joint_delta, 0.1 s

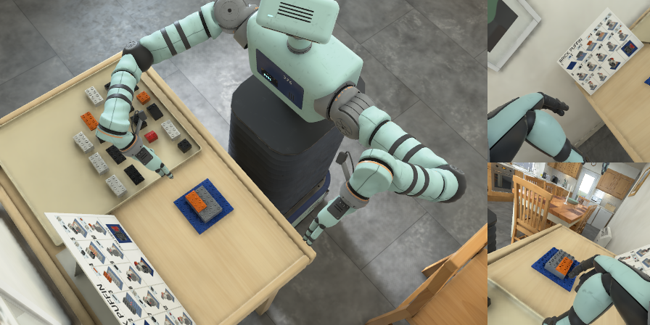R joints 73 39 -44 78 138 -102 1, 508 -63 947, -35 4 -94, 8 100 1, 47, tips 13 -1 103, 13 80 104, 6 37 63. L joints 6 102 46 111 135 -112 67, 399 395 1183, 0 0 -100, -100 0 0, 81, tips 13 10 103, 18 -89 104, 3 -90 105. Torso joints 205. Base. Camera 876 514 2324, -36 -28 -89, -72 69 7

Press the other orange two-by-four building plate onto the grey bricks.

R476553517500532467464501t500501501i500500500m500500500 L500501500500500500500500 B500500500
